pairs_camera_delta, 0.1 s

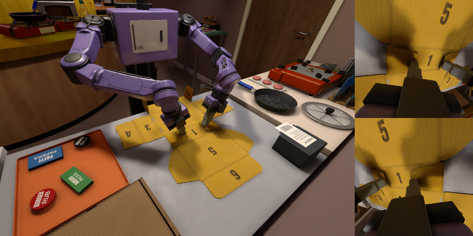R 20 54 650, 29 63 72, -81 56 -16, 0. L 123 22 700, -35 84 42, -79 -2 -62, 0. Base. Camera 467, 4 -79 -62

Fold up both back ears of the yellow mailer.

R: position x=+0 y=-4 z=-4 rotation rx=+0.4 ry=+0.0 rz=-0.1 | L: position x=-1 y=+2 z=+1 rotation rx=+0.1 ry=-0.2 rz=+0.4 grip=+1 | base forward=+0 left=+0 turn_left=+0.0
